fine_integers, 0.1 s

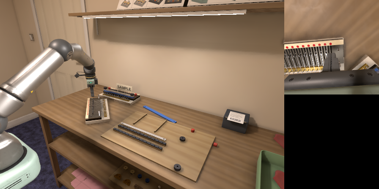R 650 208 883, 0 0 -100, 66 75 0, 1. Base. Camera -67 -711 1343, 76 52 -38, 57 -82 0
64957,20776,88305,-11083,-29356,38,57,0,0,0

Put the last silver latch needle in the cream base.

64928,20766,85926,-11087,-29356,31,0,1,24,0
